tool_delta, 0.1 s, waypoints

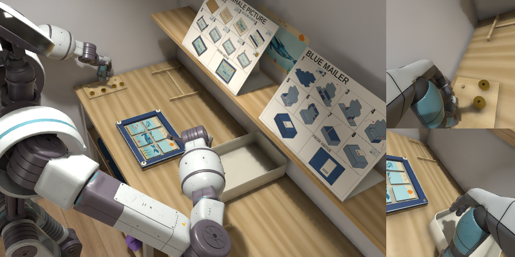R 88 1208 1118, -1 100 0, 41 0 91, 110, tips 22 -7 153, 34 123 155, 9 123 155. L -401 1307 1769, 0 100 0, -25 0 -97, 5, tips 24 -38 134, 27 -72 135, 9 -55 82. Base. Camera 1342, 4 68 73, 100 -5 0

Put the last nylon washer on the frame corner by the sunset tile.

R500500500499500498499t500500500i500500500m501499501 L521513497501500501496t501495498i501504498m500500500 B500500500
